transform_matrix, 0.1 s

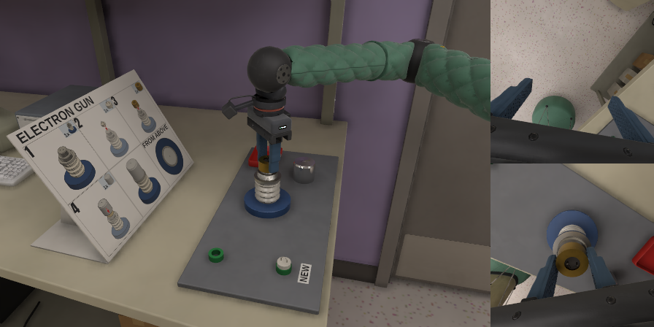R 526 -551 127, 0 0 -100, 36 -93 0, 41. L 903 -24 314, 0 0 -100, 0 -100 0, 110. Camera 647 201 557, -8 -87 -49, -99 10 -2
right matrix: 0.935 0.355 0.001 0.526 0.355 -0.935 0.000 -0.551 0.001 0.000 -1.000 0.127; gripper: 0.041
left matrix: 1.000 0.001 -0.002 0.903 0.001 -1.000 0.003 -0.024 -0.002 -0.003 -1.000 0.314; gripper: 0.110

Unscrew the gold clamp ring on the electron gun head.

right matrix: 0.639 0.770 0.000 0.525 0.770 -0.639 0.002 -0.551 0.001 -0.001 -1.000 0.127; gripper: 0.031
left matrix: 1.000 0.001 -0.001 0.903 0.001 -1.000 0.002 -0.024 -0.001 -0.002 -1.000 0.314
